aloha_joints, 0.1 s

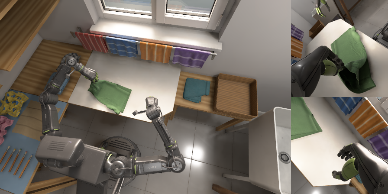R joints 104 74 -78 115 90 -77 24, 448 -292 936, 1 1 -100, 94 34 1, 50, tips 15 14 124, 21 79 125, 4 79 125, -12 80 122, -27 82 109. L joints 99 33 -79 55 122 -95 -67, 553 182 922, -1 1 -100, 12 99 1, 0, tips 12 -42 124, 21 -51 126, 4 -52 125, -12 -47 122, -27 -49 109. Torso joints 230. Base. Camera 139 -409 1887, 36 16 -92, 25 -97 -7
[1.724, 0.569, -1.382, 0.965, 2.133, -1.652, -1.165, 0.00, 0.012, -0.042, 0.124, 0.021, -0.051, 0.126, 0.004, -0.052, 0.125, -0.012, -0.047, 0.122, -0.027, -0.049, 0.109, 1.815, 1.286, -1.356, 2.001, 1.572, -1.335, 0.413, 0.52, 0.015, 0.014, 0.124, 0.021, 0.079, 0.125, 0.004, 0.079, 0.125, -0.012, 0.080, 0.122, -0.027, 0.082, 0.109, 0.230, 0.000, 0.000, 0.000]

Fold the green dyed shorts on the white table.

[1.726, 0.563, -1.378, 0.970, 2.133, -1.649, -1.151, 0.00, 0.021, -0.087, 0.095, 0.018, -0.024, 0.111, 0.005, -0.038, 0.118, -0.012, -0.047, 0.122, -0.027, -0.049, 0.109, 1.815, 1.286, -1.356, 2.002, 1.573, -1.335, 0.413, 0.52, 0.015, 0.014, 0.124, 0.021, 0.080, 0.126, 0.004, 0.080, 0.125, -0.012, 0.080, 0.122, -0.027, 0.082, 0.109, 0.230, 0.000, 0.000, 0.000]
